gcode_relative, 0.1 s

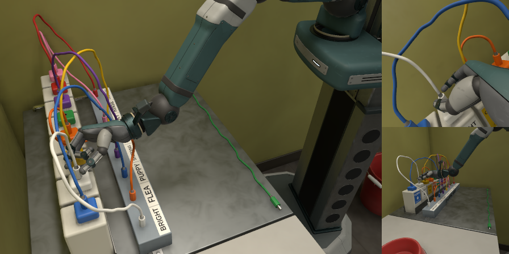R 790 334 207, 48 83 -28, 87 -50 2, 11, tips 16 28 125, 15 65 125, 6 44 71. Base. Camera 636 862 726, -13 -76 -64, -99 16 1

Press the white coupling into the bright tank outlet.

G91 G1 X0.1 Y0.4 Z3.3 A-2.6 B1.6 C0.6 S10.7
